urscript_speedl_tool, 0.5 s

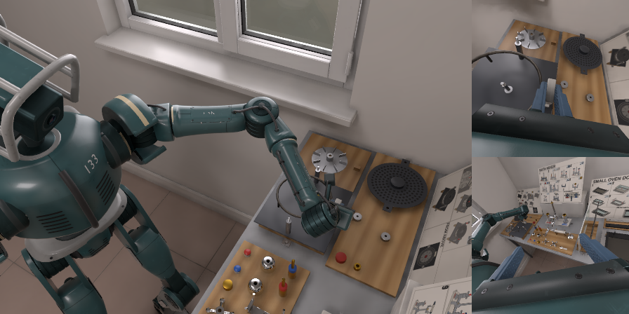R -433 536 223, 88 47 8, 4 10 -99, 110. L 216 881 618, 37 67 65, 86 0 -50, 16. Base. Camera 994, -4 74 68, 100 6 0

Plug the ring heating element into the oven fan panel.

speedl(in_tool([0.000, 0.000, 0.000, 0.00, 0.00, 0.00]), a=5) # right
rq_move(0) # right
speedl(in_tool([-0.018, 0.001, 0.017, 0.00, 0.00, 0.00]), a=5) # left
rq_move(255) # left
set_base([0.000, 0.000, 0.000])
